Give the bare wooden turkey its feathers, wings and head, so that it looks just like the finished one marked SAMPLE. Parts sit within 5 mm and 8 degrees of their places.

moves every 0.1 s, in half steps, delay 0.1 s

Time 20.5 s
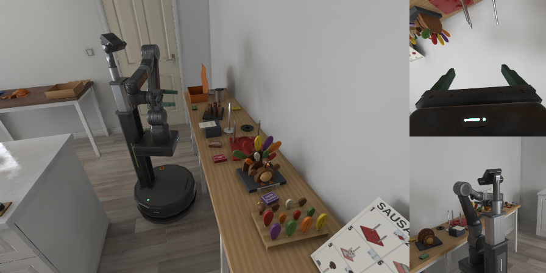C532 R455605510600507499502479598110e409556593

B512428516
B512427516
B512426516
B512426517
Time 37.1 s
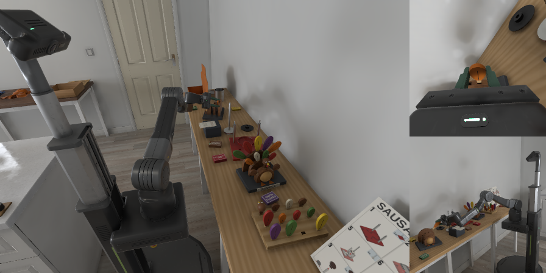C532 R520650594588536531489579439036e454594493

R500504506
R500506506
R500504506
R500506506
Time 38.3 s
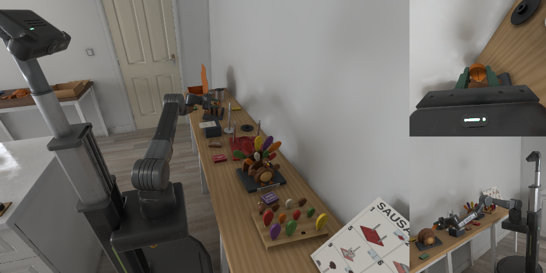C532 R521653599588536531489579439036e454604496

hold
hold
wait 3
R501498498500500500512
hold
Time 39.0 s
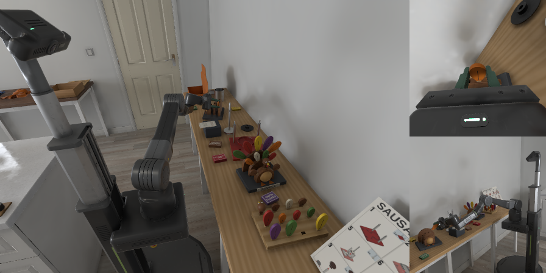C532 R521653599588536531489579439036e454604496

hold
hold
R494496494
R475486487
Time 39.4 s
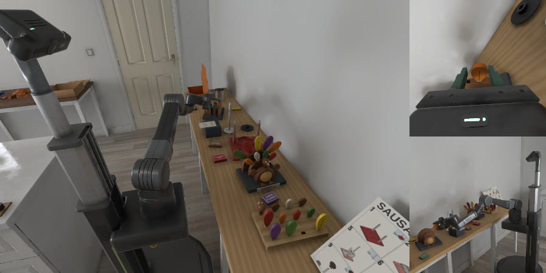C532 R521654599588536531489579439048e454603496

R457476478
R460470458499504504500
R475464438497508508500
R498456415495510509500
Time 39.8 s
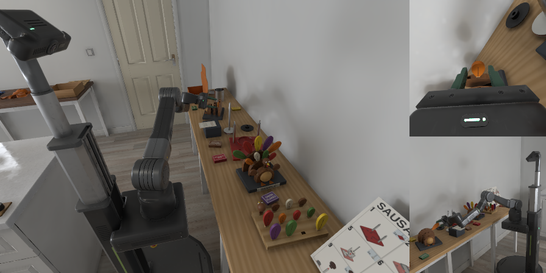C532 R513648591588539528485578439048e450589491

R517452393493514513500
R529448383493516514500
R533450384493516514500
R537452384493516514500
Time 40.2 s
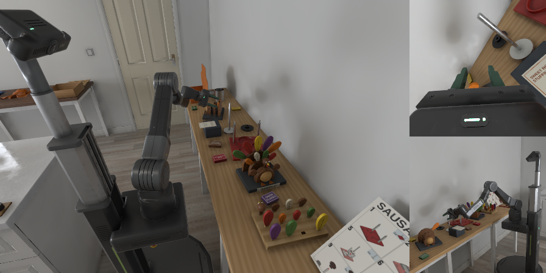C532 R518637567586548518472573437048e451567477

R540454382493516514500
R538454382493516513500
R538456382492516512500
R538460382491518514500
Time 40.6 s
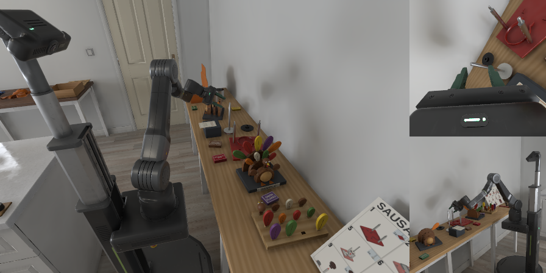C532 R526627542582557506459566438048e454551461

R538464380493518514500
R541466379493516514500
R541470379493516514500
R539476378493516514500
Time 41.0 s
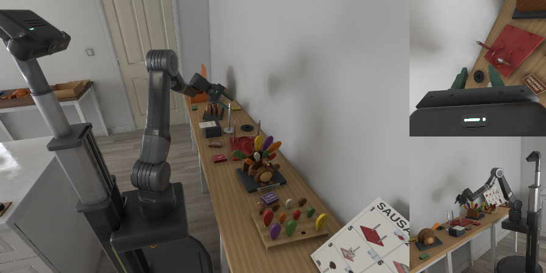C532 R535620516576565493445558440048e457541446

R540480376492516512500
R540486376492516512500
R540490376493516514500
R540496376493516514500
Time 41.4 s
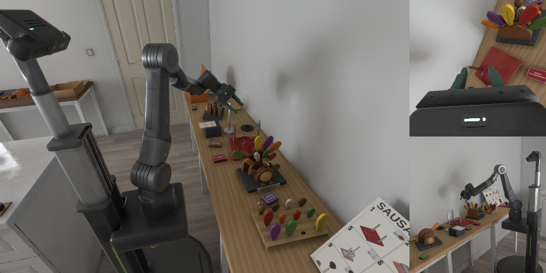C532 R543617489567572481433549444048e459535432

R542502377493514513500
R539508378493514513500
R537514377493516513500
R539520378492516512500
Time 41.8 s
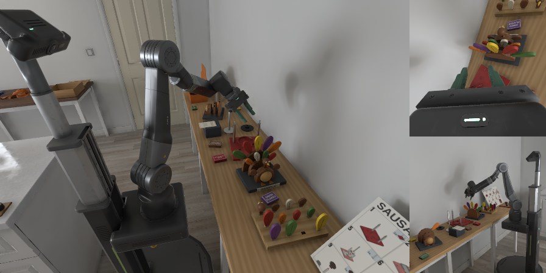C532 R552619462557577471423539450048e461532422

R538528380492516512500
R536534381493514513500
R533538382493514514500
R534544385493516514500
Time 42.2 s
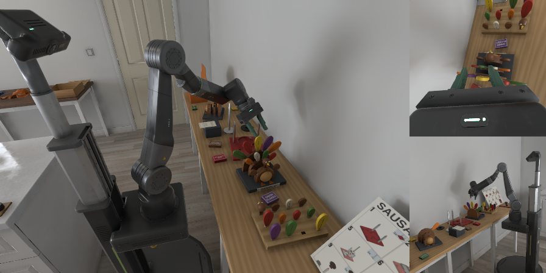C532 R559625440547580463415530456048e466532418

R534550387492516512500
R531552388492514512500
R531554390493514513500
R532556392493514513500
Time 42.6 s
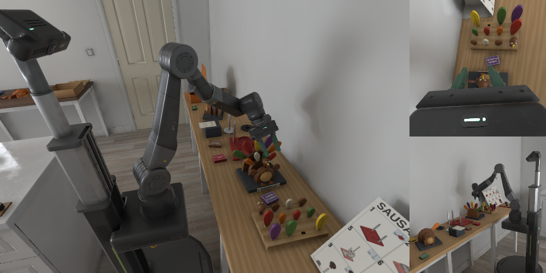C532 R567638412532582453407517466048e479536415

R532558392493514513500
R530558392492514512500
R529558396492514512500
R527556406494514511500
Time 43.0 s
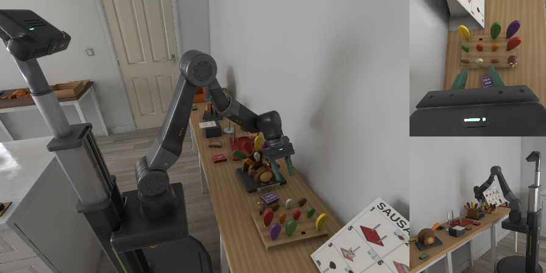C532 R574651389518582446403506476048e495543411

R521550418495512509500
R516538438496508505500
R510528459497504503500
R505514480
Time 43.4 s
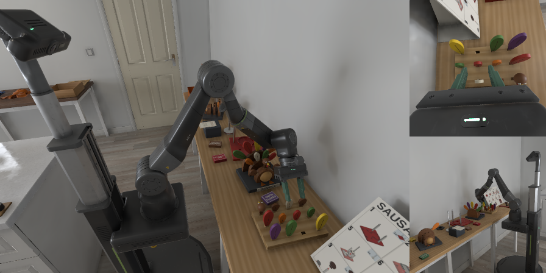C532 R578660374510581443402500483048e506549407

hold
hold
R497498501
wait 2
R497498501
R497498503
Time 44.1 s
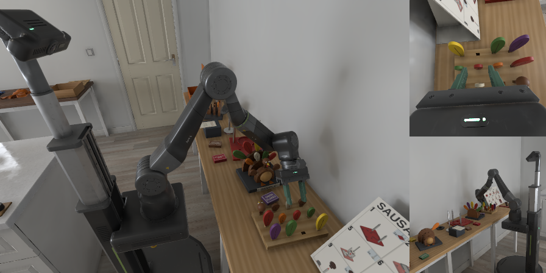C532 R578661374510581442402500482048e506550406

hold
hold
R498502499500500500490
R499516491
